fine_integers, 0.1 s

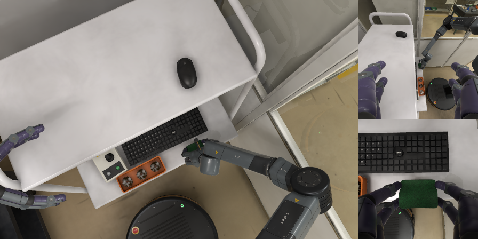R 444 -365 746, 34 -1 -94, -3 -100 0, 78, tips 22 -48 176, 22 49 176, -22 49 176, -22 -50 176. L 543 48 1482, -8 -75 -66, -100 9 2, 151, tips 22 88 176, 22 -88 176, -22 -88 176, -22 88 176. Camera 384 -226 2189, 16 -9 -98, -45 -89 1
44419,-36482,74626,30898,-417,5462,7795,2212,-4809,17582,2211,4906,17579,-2211,4926,17580,-2211,-4995,17599,54304,4768,148175,16314,-17604,7163,15130,2211,8762,17588,2211,-8770,17584,-2211,-8770,17584,-2211,8770,17584

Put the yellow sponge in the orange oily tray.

44674,-33132,74909,30896,-412,5456,6296,2211,-4607,17569,2211,4637,17570,-2211,4533,17568,-2211,-4723,17588,54363,4823,148132,16314,-17599,7168,15130,2211,8762,17588,2211,-8771,17584,-2211,-8771,17584,-2211,8770,17584
